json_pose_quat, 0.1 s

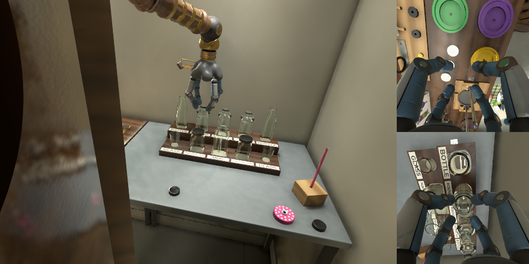R 752 -177 176, 0 0 -100, 55 -83 0, 52, tips 0 -36 179, 35 0 179, 0 36 179, -36 0 179. L 575 355 167, 0 0 -100, -71 -71 0, 59, tips 0 39 179, 40 0 179, 0 -39 179, -39 0 179. Base. Camera -99 -190 493, 88 3 -47, 7 -99 7
{"right": {"position": [0.752, -0.177, 0.176], "rotation": [0.001, -0.957, -0.289, 0.000], "gripper": 0.052, "thumb": [0.000, -0.036, 0.179], "index": [0.035, 0.000, 0.179], "middle": [0.000, 0.036, 0.179], "ring": [-0.036, 0.000, 0.179]}, "left": {"position": [0.575, 0.355, 0.167], "rotation": [0.000, 0.924, -0.384, -0.001], "gripper": 0.059, "thumb": [0.000, 0.039, 0.179], "index": [0.040, 0.000, 0.179], "middle": [0.000, -0.039, 0.179], "ring": [-0.039, 0.000, 0.179]}, "base": [0.000, 0.000, 0.000]}

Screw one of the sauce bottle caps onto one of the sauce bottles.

{"right": {"position": [0.737, -0.174, 0.196], "rotation": [0.000, -0.953, -0.302, 0.000], "middle": [0.000, 0.036, 0.178], "ring": [-0.037, 0.000, 0.179]}, "left": {"position": [0.574, 0.355, 0.167], "middle": [0.000, -0.040, 0.179], "ring": [-0.040, 0.000, 0.179]}}
